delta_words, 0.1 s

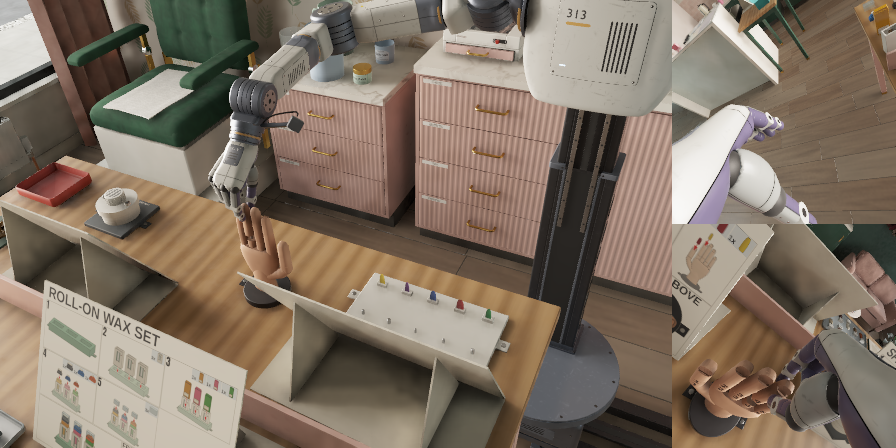R -237 695 925, -3 100 -1, -45 -2 -89, 4, tips 16 32 124, 16 59 125, 6 45 63, -10 43 56, -22 42 51. L 507 483 655, 0 100 0, 17 0 99, 96, tips 15 12 123, 21 -106 124, 4 -106 125, -13 -107 122, -28 -104 102. Base. Camera 913, -5 62 78, 100 8 0

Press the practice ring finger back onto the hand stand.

R up 5 near 1 ccw 3 tipright 1 close 4t501518494i503482493m500500500r500500500l500500500 L left 1 B500500500
